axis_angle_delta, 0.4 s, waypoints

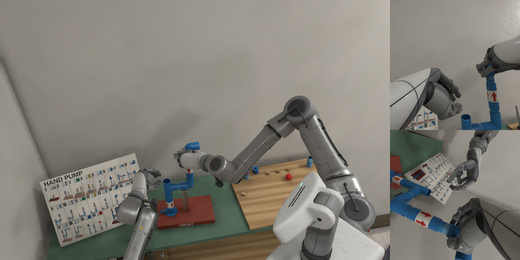R 745 -112 364, 82 -49 -30, 52 85 1, 27, tips 15 28 134, 26 71 135, 7 70 135, -11 47 60. L 764 32 299, 26 -76 -59, -76 22 -61, 12, tips 16 -37 134, 26 -64 135, 6 -65 135, -11 -44 71. Base. Camera -209 504 1300, 67 -46 -58, -60 -80 -6

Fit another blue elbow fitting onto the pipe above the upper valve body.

right position: 0.1 0.2 -1.4; rotation: 0.11 0.89 0.45 1.1; gripper: 1.2; thumb: 0.3 2.5 -0.8; index: -0.1 -1.2 -0.4; middle: -0.1 -1.5 -0.7; ring: 0.0 -0.1 0.1
left position: 0.0 0.0 0.0; gripper: 1.2; thumb: 0.0 0.0 0.0; index: 0.0 0.0 0.0; middle: 0.0 0.0 0.0; ring: 0.0 0.0 -0.1
base: 0.0 0.0 0.0
